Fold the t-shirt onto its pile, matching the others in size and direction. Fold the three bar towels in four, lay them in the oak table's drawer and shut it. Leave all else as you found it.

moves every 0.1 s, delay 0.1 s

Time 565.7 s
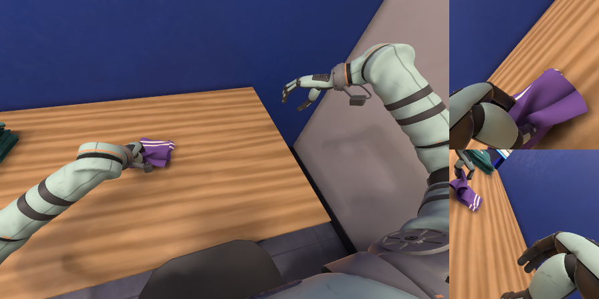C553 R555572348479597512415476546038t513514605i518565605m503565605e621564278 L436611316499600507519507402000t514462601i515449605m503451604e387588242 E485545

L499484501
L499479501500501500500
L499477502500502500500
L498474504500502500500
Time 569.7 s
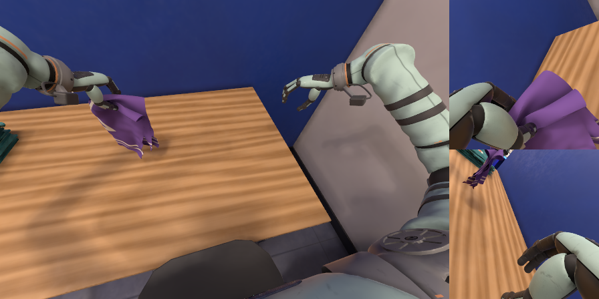C553 R555572348479597512415476546038t513514605i518565605m503565605e621564278 L432565328502599510475511404000t515462601i515449605m503451604e383563255 E485545

hold
L502498498500503500500
L505498498500506500500e505506504
L508498498501509500500
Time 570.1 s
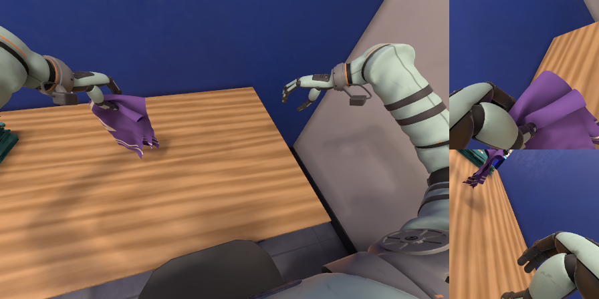C553 R555572348479597512415476546038t513514605i518565605m503565605e621564278 L433565328503599510471511405000t515462601i515449605m503451604e383564255 E485545

L509499497501510500500
L509499497500511501500
L510498497500512501500
L511498497501513500500
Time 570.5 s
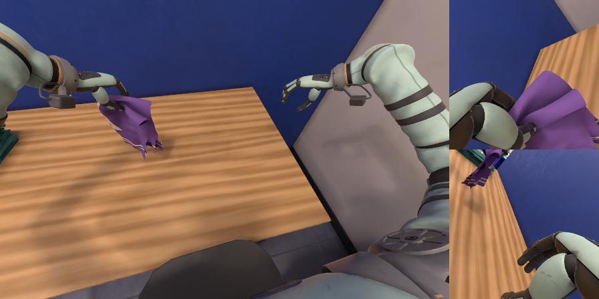C553 R555572348479597512415476546038t513514605i518565605m503565605e621564278 L437565327503599510455511411000t515462601i515449605m503451604e385566257 E485545

L512499497501514500500
L512499497501515500500
L512498497501515501500
L513498497501515501500
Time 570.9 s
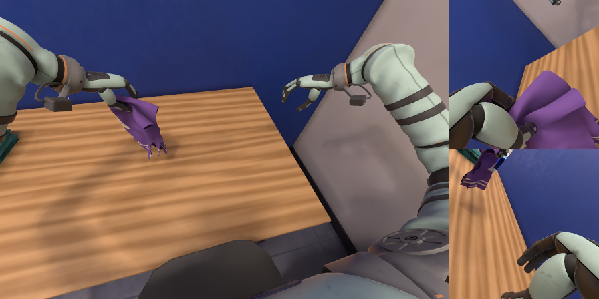C553 R555572348479597512415476546038t513514605i518565605m503565605e621564278 L443565327505599511436511424000t515462601i515449605m503451604e388567259 E485545

L513498496501515500500
L513498496501515500500e511505509
L513499497501515501500
L512499497501514501500
